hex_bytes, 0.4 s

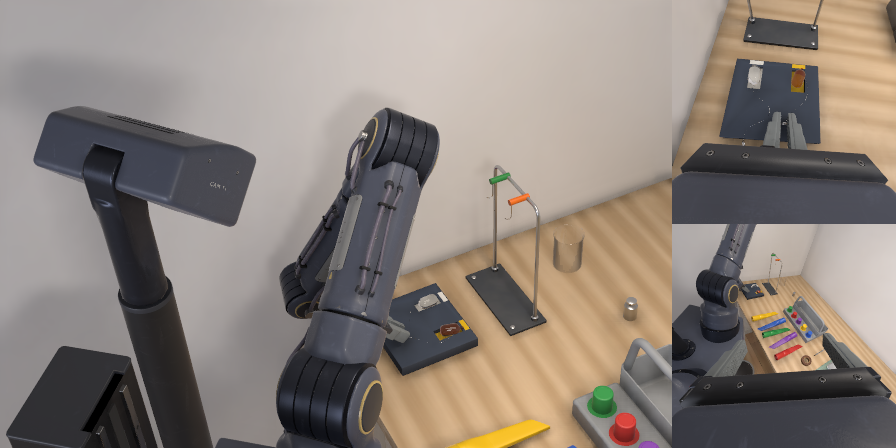R 50 913 598, 26 52 81, 94 -31 -11, 110. L -16 1341 1276, 61 74 27, 40 0 -92, 9. Camera 1381, -6 65 76, 100 9 0

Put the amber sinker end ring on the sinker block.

8048008058008008000007F97BE81A800800800F09
